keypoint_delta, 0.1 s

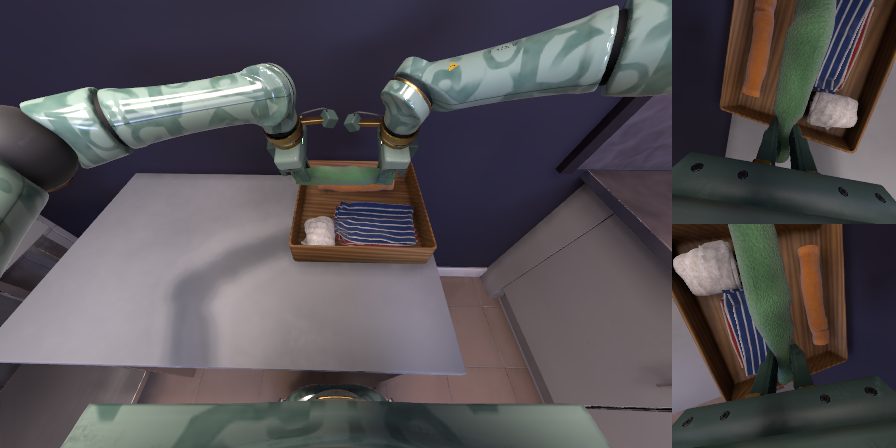R 108 346 422, -3 96 29, 1 -29 96, 18. L -73 345 423, 15 95 28, 0 29 -96, 17. Base. Head 0 52. Camera 1338, 0 79 62, 100 0 0

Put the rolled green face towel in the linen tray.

R498500500501498504501501496 L498500500501499504501501496 B500468500 E501500
